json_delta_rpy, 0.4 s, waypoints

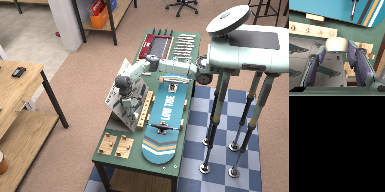R 618 401 137, -19 15 -97, -14 97 18, 52. Base. Camera 237 1330 1346, 21 -66 -72, -97 -24 -7

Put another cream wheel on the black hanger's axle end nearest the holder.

{"arm": {"position": {"x": -21.8, "y": 23.2, "z": 14.2}, "rotation": {"roll": -10.2, "pitch": 18.6, "yaw": -6.2}, "grip": 0.25}, "base": {"forward": 0.0, "left": -0.1, "turn_left": 0.0}}
